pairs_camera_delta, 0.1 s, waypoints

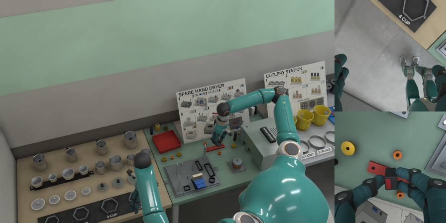R 284 162 1908, 0 73 68, -74 46 -49, 15, tips 0 -17 145, 12 16 146, -12 16 147. L -92 361 1473, 1 74 68, 59 -55 59, 126, tips 0 75 145, 12 -74 147, -12 -74 147. Base. Camera 2346, -1 -74 -68

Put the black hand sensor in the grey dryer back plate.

R: position x=+3 y=+31 z=-40 rotation rx=+0.1 ry=+13.1 rz=+11.6 grip=-15 thumb thumb_x=+0 thumb_y=+13 thumb_z=-5 index index_x=+0 index_y=-10 index_z=-4 middle middle_x=+0 middle_y=-11 middle_z=-4 | L: position x=-1 y=+0 z=+0 | base forward=+0 left=+0 turn_left=+0.0
